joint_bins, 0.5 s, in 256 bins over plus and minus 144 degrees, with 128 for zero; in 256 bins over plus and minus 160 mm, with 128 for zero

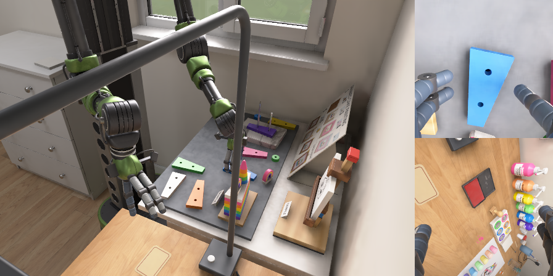R joints 17 6 101 -8 -106 -12, 565 -387 256, 62 -19 -76, 77 -1 64, 126, tips 0 -75 146, 12 74 147, -12 74 147. L joints -24 19 50 -31 -93 -47, 501 95 52, 4 -2 -100, -23 97 -3, 74, tips 0 46 145, 12 -45 146, -12 -45 147. Torso joints 783. Base. Camera 1005 -658 835, -53 61 -59, 76 65 0

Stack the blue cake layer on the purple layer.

128 128 128 128 128 128 255 128 128 128 128 128 128 128 128 128 128 131 120 128 132 131 115 128 120 128 128 136 128 128 135 128 128 128 128 128
